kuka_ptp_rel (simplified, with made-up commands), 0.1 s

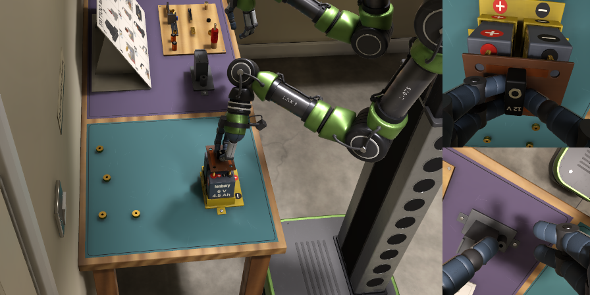R joints 30 -17 128 -16 -74 -156, 345 -409 214, 0 1 -100, -57 82 0, 30, tips 0 -24 146, 12 23 147, -12 23 146. L joints -37 4 97 -42 -113 -61, 457 46 158, 22 -1 -98, 0 100 -1, 10, tips 0 13 144, 12 -15 146, -12 -14 146. Torso joints 829. Base. Camera 677 1080 1365, -14 -65 -75, -99 14 6

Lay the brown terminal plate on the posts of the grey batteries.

R: GRIP(30.4)
L: PTP_REL {A1 0.01, A2 0.01, A3 -0.59, A4 0.14, A5 0.46, A6 0.39}
L: GRIP(0.0)
